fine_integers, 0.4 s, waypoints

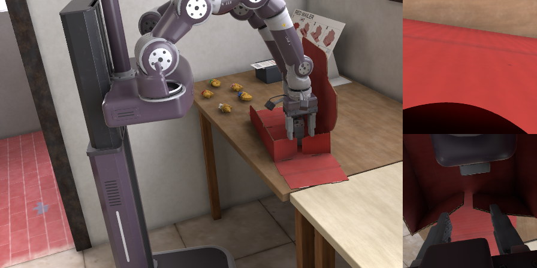R 462 -106 84, 0 0 -100, 100 6 0, 58. L 476 20 15, 1 0 -100, 0 -100 0, 94. Base. Camera 122 -1425 754, 2 90 -43, 99 -8 -11
46180,-10578,8435,-21552,-22806,17,5781,47611,1998,1484,-31415,28,-121,9399,0,0,0

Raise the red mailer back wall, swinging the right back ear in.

46214,-9742,7667,-21458,-22807,94,6064,47495,2014,454,-31412,50,-128,9400,2,4,0
